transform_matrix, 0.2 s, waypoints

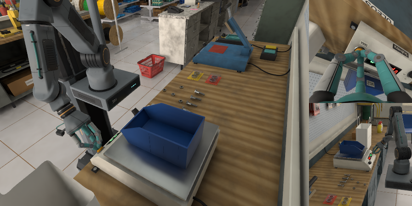R 368 -344 84, 62 0 -79, 0 100 0, 0, tips 0 -6 146, 5 3 146, -5 3 146. Camera 799 -582 603, -44 66 -61, 85 52 -5
matrix: -0.788 0.001 0.615 0.368 0.004 1.000 0.003 -0.344 -0.615 0.005 -0.788 0.084; gripper: 0.000; thumb: 0.000 -0.006 0.146; index: 0.005 0.003 0.146; middle: -0.005 0.003 0.146

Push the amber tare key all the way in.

matrix: -0.789 0.001 0.614 0.362 0.004 1.000 0.003 -0.344 -0.614 0.005 -0.789 0.090; gripper: 0.038; thumb: 0.000 0.020 0.128; index: -0.027 -0.016 0.116; middle: 0.025 -0.014 0.118
